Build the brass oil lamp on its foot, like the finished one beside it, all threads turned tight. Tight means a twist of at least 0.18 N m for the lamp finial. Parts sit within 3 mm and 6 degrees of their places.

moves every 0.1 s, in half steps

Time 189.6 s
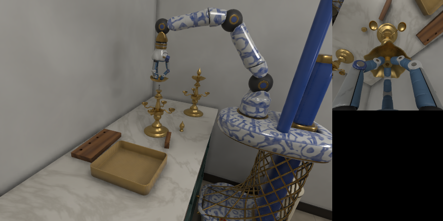C522 R494556504498600503400498508016t500484646i514508646m486508646e575480497

R512512477501500497500
R506510490
R501508497
R500508500
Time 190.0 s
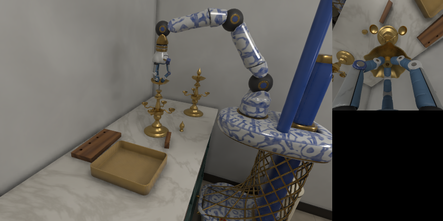C522 R495558502499600503400499508016t500484646i514508646m486508646e575480496

R501508502
R501508502
R501508502
hold
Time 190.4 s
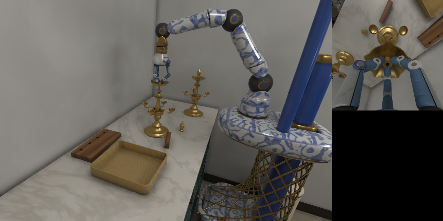C522 R495560502499600503400499508016t500484646i514508646m486508646e575480496

hold
hold
R500512500
R500524500
